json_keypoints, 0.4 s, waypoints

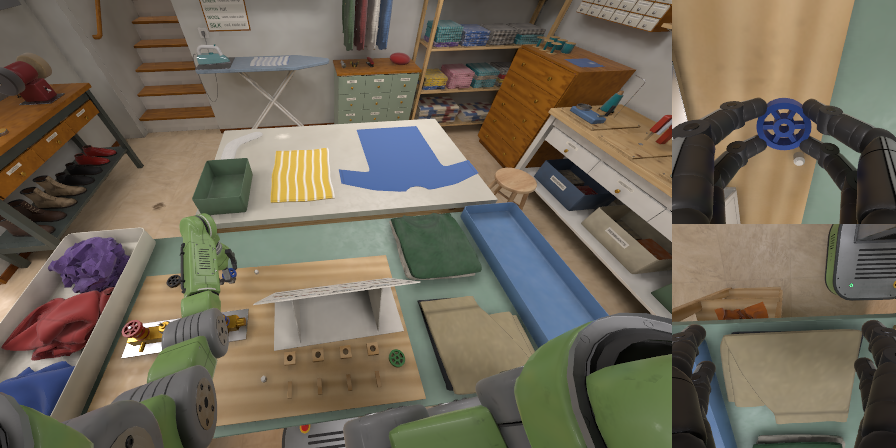R 106 -496 186, 0 0 -100, 0 100 0, 126, tips 18 -74 147, 18 74 147, -18 74 147, -18 -74 147. L 577 328 71, 1 0 -100, 100 7 1, 28, tips 19 22 146, 18 -22 146, -18 -23 146, -18 22 146. Base. Camera 110 -8 850, 64 -7 -76, -10 -99 0
{"right": {"points": [106.0, -496.3, 305.8, 105.8, -569.3, 185.7, 105.8, -423.2, 185.8], "thumb": [18.4, -73.8, 146.7], "index": [18.4, 73.7, 146.7], "middle": [-18.4, 73.7, 146.7], "ring": [-18.4, -73.7, 146.7]}, "left": {"points": [575.7, 327.9, 191.2, 600.7, 329.9, 71.4, 552.3, 326.5, 71.0], "thumb": [18.5, 22.4, 146.1], "index": [18.4, -22.1, 146.0], "middle": [-18.4, -22.8, 146.1], "ring": [-18.4, 22.2, 146.3]}, "base": [0.0, 0.0, 0.000]}

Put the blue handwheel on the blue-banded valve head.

{"right": {"points": [106.1, -496.3, 305.8, 105.8, -569.2, 185.7, 105.9, -423.1, 185.8], "index": [18.4, 73.6, 146.7], "middle": [-18.4, 73.6, 146.7], "ring": [-18.4, -73.6, 146.7]}, "left": {"points": [585.8, 355.9, 294.3, 602.6, 357.2, 174.3, 569.2, 354.9, 174.3], "thumb": [18.2, 15.7, 144.1], "index": [18.4, -10.7, 142.5], "middle": [-18.4, -11.2, 142.6], "ring": [-18.4, 9.9, 142.4]}}
